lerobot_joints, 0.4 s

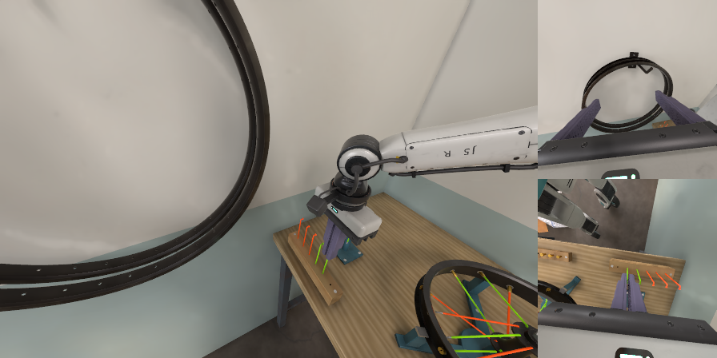R joints 121 29 -123 107 -68 68 -52, 426 -131 996, 0 0 -100, 89 46 0, 4. L joints 51 143 52 85 -46 113 -126, 74 289 1564, 93 14 -34, 23 -94 26, 128. Torso joints 404. Base. Head 3 34. Camera 158 4 1391, 82 4 -57, 5 -100 0
{"right_j1.pos": 121.1, "right_j2.pos": 29.2, "right_j3.pos": -123.3, "right_j4.pos": 107.4, "right_j5.pos": -67.6, "right_j6.pos": 67.7, "right_j7.pos": -51.7, "right_grip.pos": 3, "left_j1.pos": 51.5, "left_j2.pos": 143.3, "left_j3.pos": 51.5, "left_j4.pos": 85.1, "left_j5.pos": -45.8, "left_j6.pos": 112.8, "left_j7.pos": -126.3, "left_grip.pos": 100, "t1.pos": 403.6, "forward.pos": 0.0, "left.pos": 0.0, "turn_left.pos": 0.0, "pan.pos": 2.8, "tilt.pos": 34.4}

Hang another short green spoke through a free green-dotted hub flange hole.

{"right_j1.pos": 127.7, "right_j2.pos": 30.0, "right_j3.pos": -120.4, "right_j4.pos": 104.7, "right_j5.pos": -60.4, "right_j6.pos": 74.6, "right_j7.pos": -50.1, "right_grip.pos": 0, "left_j1.pos": 51.6, "left_j2.pos": 143.2, "left_j3.pos": 51.5, "left_j4.pos": 85.4, "left_j5.pos": -45.8, "left_j6.pos": 112.8, "left_j7.pos": -126.2, "left_grip.pos": 100, "t1.pos": 404.9, "forward.pos": -0.1, "left.pos": 0.0, "turn_left.pos": 0.0, "pan.pos": 2.9, "tilt.pos": 34.4}
